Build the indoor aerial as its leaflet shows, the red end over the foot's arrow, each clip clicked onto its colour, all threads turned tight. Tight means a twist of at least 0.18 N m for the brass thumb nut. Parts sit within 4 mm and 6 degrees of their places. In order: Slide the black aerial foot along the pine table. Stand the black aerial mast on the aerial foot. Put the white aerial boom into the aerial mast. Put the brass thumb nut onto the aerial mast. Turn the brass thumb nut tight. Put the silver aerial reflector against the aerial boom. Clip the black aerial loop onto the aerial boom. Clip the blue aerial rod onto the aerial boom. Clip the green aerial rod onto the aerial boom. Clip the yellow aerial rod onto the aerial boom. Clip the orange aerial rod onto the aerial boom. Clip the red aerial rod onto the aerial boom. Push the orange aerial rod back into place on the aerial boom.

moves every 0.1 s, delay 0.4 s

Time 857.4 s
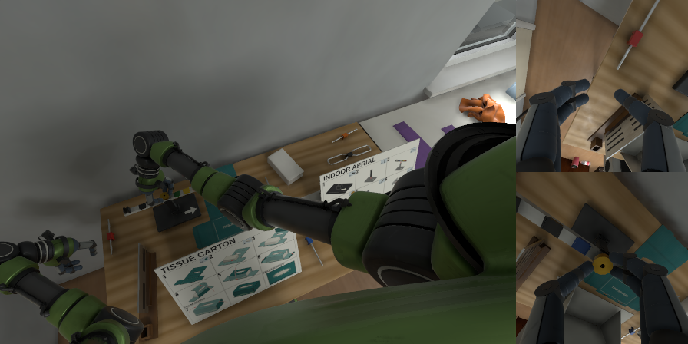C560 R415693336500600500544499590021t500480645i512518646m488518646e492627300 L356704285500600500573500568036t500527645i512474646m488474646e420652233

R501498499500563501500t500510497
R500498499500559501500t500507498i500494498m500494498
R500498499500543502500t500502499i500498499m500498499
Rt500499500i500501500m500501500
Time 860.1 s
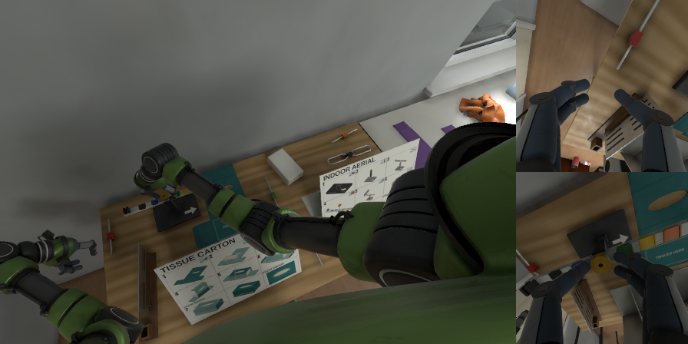C560 R415692336501600501598499519033t500475645i512524647m488525647e504640290 L356704285500600500573500568036t500527645i512474646m488474646e420652234

R502499499499441500500t500504500i500496500m500495500
R502500498499458501500t500505500i500495500
R502500498499480501500t500505500i500495500m500494500
R502501499500512500500t500502499i500499499m500498499
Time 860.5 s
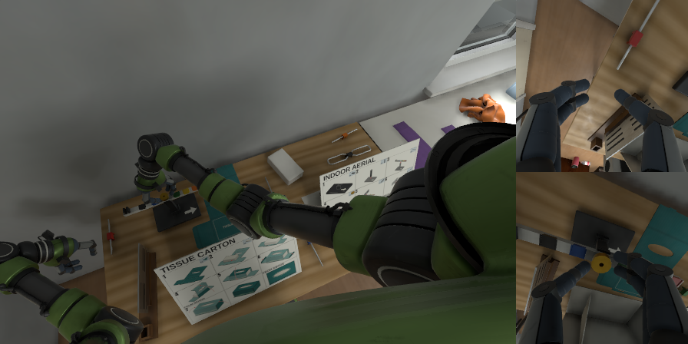C560 R415692336500600501561499579033t500475645i512524647m488525647e496631298 L356704285500600500573500568036t500527645i512474646m488474646e420652233

R501500500500537500500t500506498i500496499m500495498
R502500500500554500500t500509497i500494498m500493498
R502499499500561500500
R501499499500563501500t500509497i500493498m500493498
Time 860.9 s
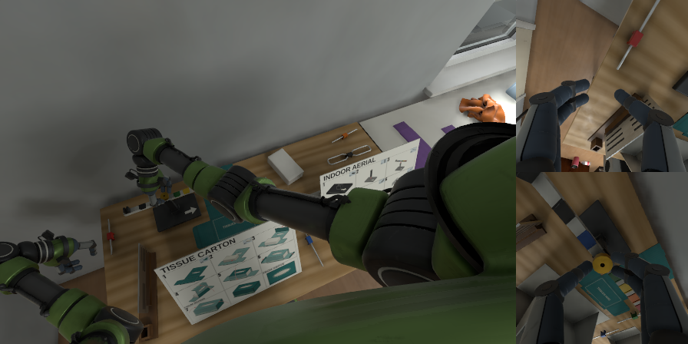C560 R415692336500600500515500599026t500478646i512521647m488521647e488621303 L356704285500600500573500568036t500527645i512474646m488474646e420652233

R501499499500563501500t500510497i500492498m500492498
R501499499500563501500t500511496i500491497m500491497
R501499499500563501500
R501499499500563501500
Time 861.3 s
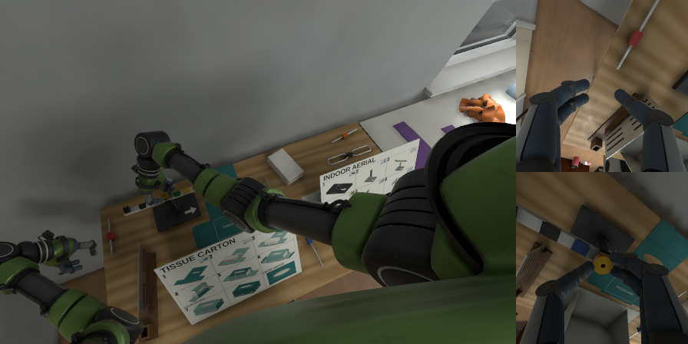C560 R415693336501600501559499581021t500481645i512519646m488518646e495631299 L356704285500600500573500568036t500527645i512474646m488474646e420652233

R501498499500559501500t500508497i500494498m500494498
R500498499500542501500t500503499i500498499m500498499
R500497499500519501500t500499500i500501500m500501500
R501497499500488501500t500498500i500502500m500502500
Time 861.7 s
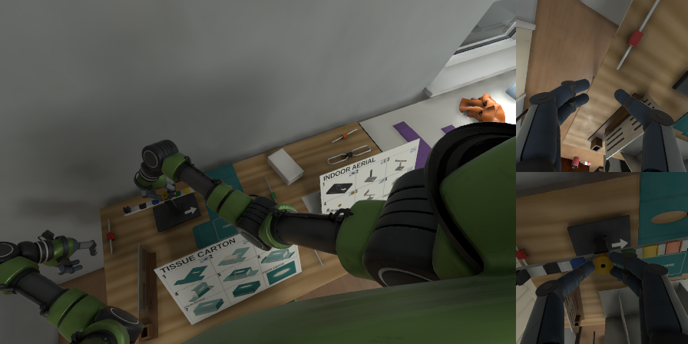C560 R415693336501600500598499522020t500481645i512518646m488518646e503639291 L356704285500600500573500568036t500527645i512474646m488474646e420652234

R501497499500463500500t500497500i500503500m500503500
R501497499500447500500t500497500i500503500m500503500
R501498499500440501500
R501497499500437501500
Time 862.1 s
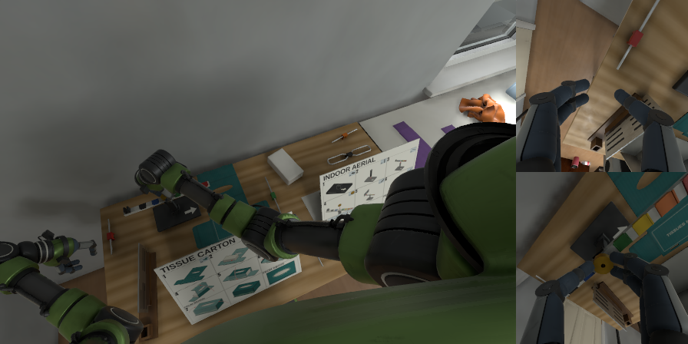C560 R415692336500600500596499470022t500480645i512519646m488519646e505642286 L356704285500600500573500568036t500527645i512474646m488474646e420652234

R501498499500437501500
R501498499499437501500m500501500
R501499499499437501500
R501499499499437501500m500501500
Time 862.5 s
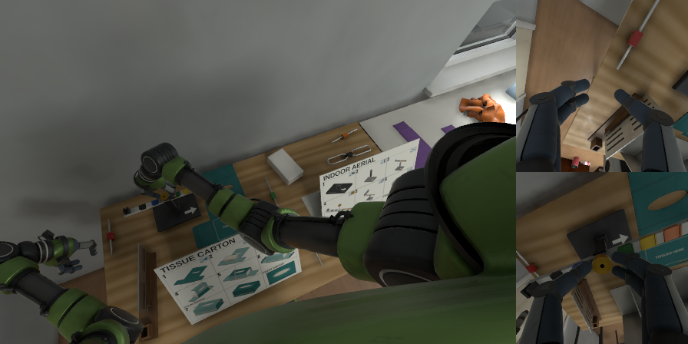C560 R415692336501600500600499510028t500477645i512522646m488522646e503640290 L356704285500600500573500568036t500527645i512474646m488474646e420652234

R501499499499440501500t500503500i500497500m500496500
R501500498499457500500i500496500
R501500498499480500500t500503500m500496500
R502501499500512500500t500501500i500499500m500499500
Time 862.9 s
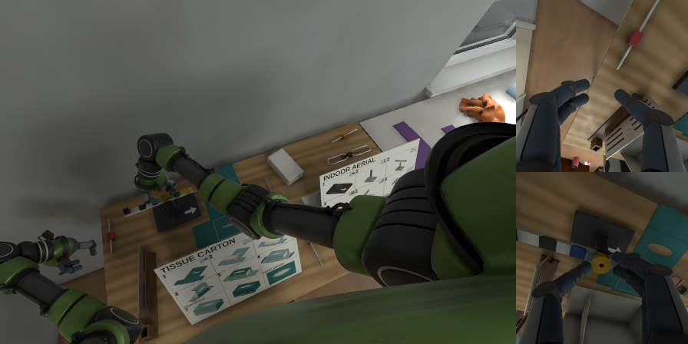C560 R415692336501600501562499579029t500476645i512523646m488523646e496631298 L356704285500600500573500568036t500527645i512474646m488474646e420652233

R502500500500538500500t500505499i500497499m500496499
R502500500500554500500t500510497i500494498m500493498
R502499499500561500500t500511496i500492498m500491497
R501498499500563501500t500511496i500491498m500490497
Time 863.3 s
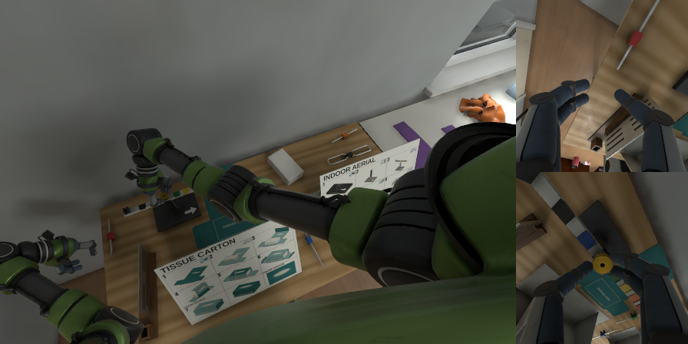C560 R415692336500600500513500599024t500479645i512520646m488520646e487621303 L356704285500600500573500568036t500527645i512474646m488474646e420652233

R501498499500563501500
R501498499500563501500
R501498499500563501500
R501498499500563501500
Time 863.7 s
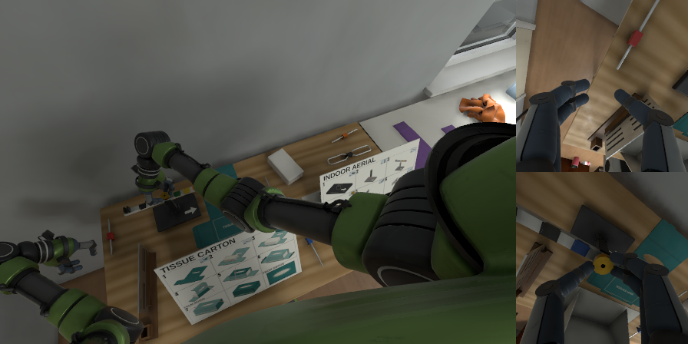C560 R415693336501600500559499581020t500481644i512519646m488518646e495630299 L356704285500600500573500568036t500527645i512474646m488474646e420652233

R500498499500559501500t500508498i500494498m500493498
R500498499501542501500t500503499i500498499m500498499
R500497499501519501500t500499500i500501500m500501500
R501497499500488501500t500498500i500502500m500502500
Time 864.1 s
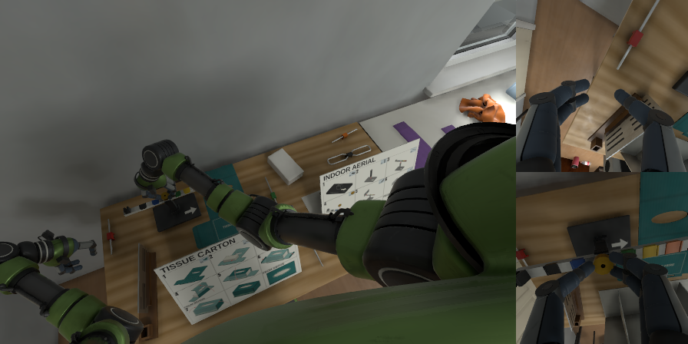C560 R415693336501600500598499522020t500481644i512518646m488518646e503639291 L356704285500600500573500568036t500527645i512474646m488474646e420652233

R501497499500463500500t500497500i500503500m500503500
R501497499500447500500i500503500m500503500
R501498499500440501500
R501498499499437501500
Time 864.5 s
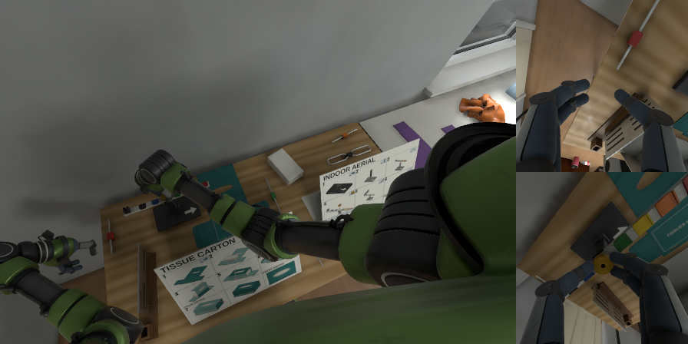C560 R415693336500600500596500470022t500480645i512519646m488519646e506642286 L356704285500600500573500568036t500527645i512474646m488474646e420652234

R501498499499437501500
R501498499499437501500
R501498499500437501500i500501500m500501500
R501499499500437501500t500499500
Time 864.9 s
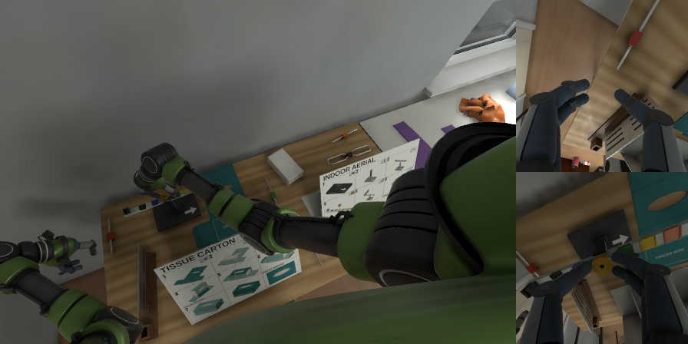C560 R415692336501600500600499510028t500477645i512522646m488522646e503640290 L356704285500600500573500568036t500527645i512474646m488474646e420652234

R501500499499440500500t500503501i500496500m500496500
R501500498499457500500
R502500498499480500500t500504500
R502500499500512500500t500504498i500497499m500497499
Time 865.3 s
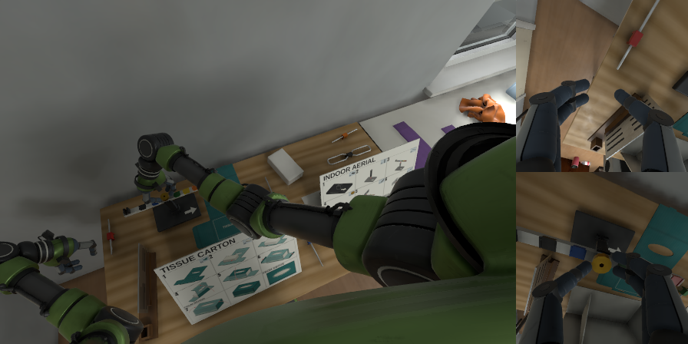C560 R415692336500600501562499579029t500477645i512523646m488522646e496631298 L356704285500600500573500568036t500527645i512474646m488474646e420652233

R502500499500538500500t500507497i500495498m500495498
R502500499500554500500t500510496i500492497m500492497
R502499499500561501500
R501499499500563501500t500510497i500492498m500492498
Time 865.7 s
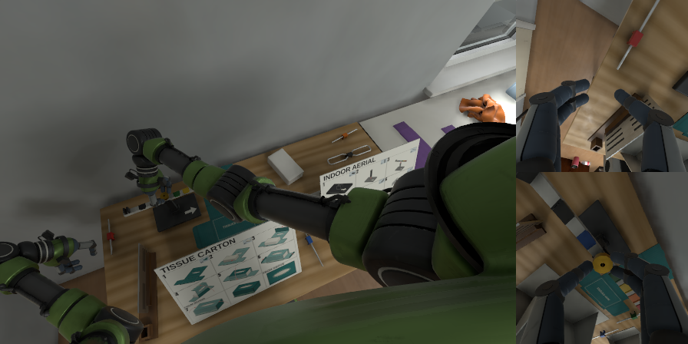C560 R415692336500600500513500599024t500479646i512520646m488519647e487621303 L356704285500600500573500568036t500527645i512474646m488474646e420652233

R501499499500563501500
R501499499500563501500i500492498
R501499499500563501500
R501499499500563501500
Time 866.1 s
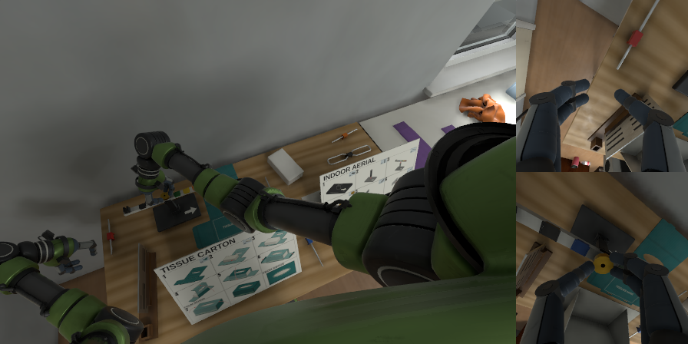C560 R415693336501600501559499581020t500481644i512519646m488518646e495631298 L356704285500600500573500568036t500527645i512474646m488474646e420652233

R501499499500559501500t500508497i500494498m500494498
R500498499500543502500t500503499i500498499m500498499
Rt500499500i500501500m500501500
Rt500498500i500502500m500502500
